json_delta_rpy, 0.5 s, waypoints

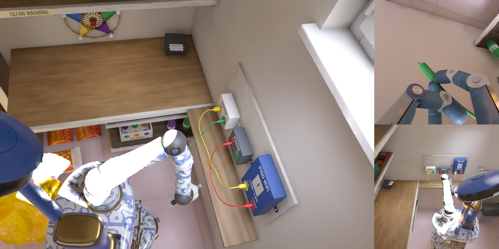R 169 -415 710, 43 -29 -85, 90 11 42, 13, tips 0 27 100, 8 1 140, -9 1 141. Base. Camera -361 -219 2236, 51 -9 -85, 2 -99 11

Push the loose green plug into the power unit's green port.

{"arm": {"position": {"x": -112.8, "y": 1.9, "z": 138.8}, "rotation": {"roll": -12.1, "pitch": 21.7, "yaw": 12.2}, "grip": 0.00, "index": {"index_x": -10.8, "index_y": -0.7, "index_z": -5.5}, "middle": {"middle_x": 11.0, "middle_y": -1.1, "middle_z": -6.0}}, "base": {"forward": 0.0, "left": 0.1, "turn_left": 0.0}}
